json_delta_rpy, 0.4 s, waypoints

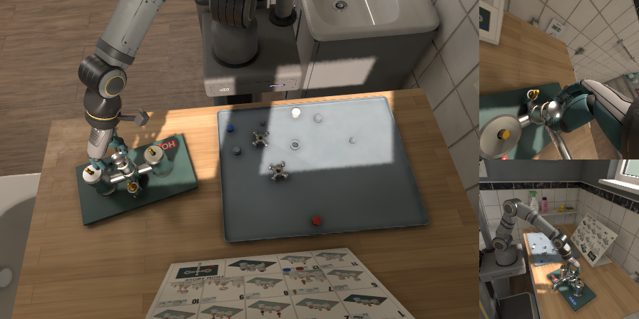R 430 -297 969, -9 9 -99, 71 -70 -13, 27, tips 13 19 104, 21 59 105, 5 59 105. Base. Camera 747 -16 1600, -42 0 -91, 7 100 -3

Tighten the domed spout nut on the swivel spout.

{"arm": {"position": {"x": 0.4, "y": -0.4, "z": -0.1}, "rotation": {"roll": -0.7, "pitch": 0.0, "yaw": -57.6}, "grip": 0.15, "thumb": {"thumb_x": 2.8, "thumb_y": 15.9, "thumb_z": -4.0}, "index": {"index_x": -1.6, "index_y": -8.5, "index_z": -2.0}, "middle": {"middle_x": 0.1, "middle_y": -7.4, "middle_z": -2.9}}}
